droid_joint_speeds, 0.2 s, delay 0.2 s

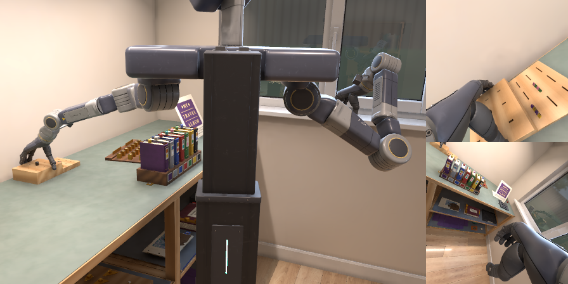R joints 99 63 -42 107 99 -105 -37, 323 -415 290, 14 0 -99, 78 62 11, 50, tips 15 14 124, 21 79 125, 4 79 125, -13 80 122, -27 82 109. L joints 35 77 103 42 -82 -35 -15, 421 749 40, 0 0 -100, -35 -94 0, 96, tips 14 22 118, 21 -114 120, 4 -113 121, -13 -113 118, -27 -104 102. Torso joints 632. Base. Camera -1082 20 590, 96 2 -28, 3 -100 2

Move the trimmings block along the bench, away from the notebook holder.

[0.00, 0.00, 0.00, 0.00, 0.00, 0.00, 0.00, 0.48, 0.000, 0.000, 0.000, 0.000, 0.000, 0.000, 0.000, 0.000, 0.000, 0.000, 0.000, 0.000, 0.000, 0.000, 0.000, 0.01, 0.00, -0.01, -0.02, -0.01, 0.00, 0.01, 0.00, 0.000, 0.000, 0.000, 0.000, 0.000, 0.000, 0.000, 0.000, 0.000, 0.002, 0.007, 0.007, 0.000, 0.000, 0.000, 0.000, 0.000, 0.000, 0.00]
